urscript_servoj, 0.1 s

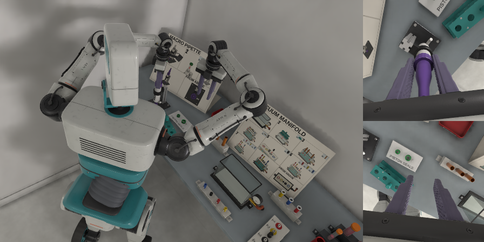R joints 142 45 -127 96 -55 91 -125, 444 -268 267, 0 0 -100, -27 -96 0, 42. L joints 118 -6 -124 56 -45 80 145, 532 -23 168, 0 0 -100, -99 -12 0, 37. Torso joints 308. Base. Camera -577 -281 1154, 67 6 -74, 26 -95 16
servoj([2.4763, 0.7786, -2.2098, 1.6686, -0.9680, 1.5885, -2.1785]) # right
rq_move(171) # right
servoj([2.0615, -0.1074, -2.1706, 0.9711, -0.7871, 1.3878, 2.5378]) # left
rq_move(182) # left
set_torso([0.308])
set_base([0.000, 0.000, 0.0000])

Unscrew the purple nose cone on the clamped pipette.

rq_move(152) # left
set_base([0.000, 0.000, 0.0001])
